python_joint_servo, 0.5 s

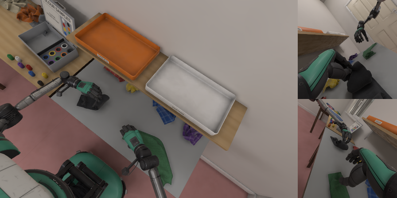R joints 72 68 -81 122 100 -29 -32, 430 -75 123, 12 32 -94, 32 88 34, 60, tips 15 9 124, 21 84 125, 4 85 125, -13 85 122, -28 86 110. L joints 32 46 -27 71 139 -75 -98, 509 206 77, 13 -74 -66, -12 65 -75, 0, tips 15 -40 125, 23 -55 127, 3 -53 127, -13 -47 121, -28 -49 109. Torso joints 224. Base. Camera 322 -179 978, 38 15 -91, 58 -81 11
right.servo_j([1.253, 1.191, -1.408, 2.138, 1.743, -0.503, -0.565])
right.gripper.move(0.060)
right.move_thumb(0.015, 0.009, 0.124)
right.move_index(0.021, 0.084, 0.125)
right.move_middle(0.004, 0.085, 0.125)
right.move_ring(-0.013, 0.085, 0.122)
right.move_little(-0.028, 0.086, 0.110)
left.servo_j([0.562, 0.798, -0.475, 1.242, 2.420, -1.310, -1.707])
left.gripper.move(0.000)
left.move_thumb(0.015, -0.040, 0.125)
left.move_index(0.023, -0.055, 0.127)
left.move_middle(0.003, -0.053, 0.127)
left.move_ring(-0.013, -0.047, 0.121)
left.move_little(-0.028, -0.049, 0.109)
torso.move(0.224)
base.move(0.000, 0.000, 0.000)

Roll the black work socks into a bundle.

right.move_little(-0.027, 0.086, 0.109)
left.servo_j([0.456, 0.855, -0.402, 1.286, 2.455, -1.270, -1.739])
left.move_thumb(0.021, -0.085, 0.098)
left.move_index(0.018, -0.024, 0.111)
left.move_middle(0.005, -0.038, 0.119)
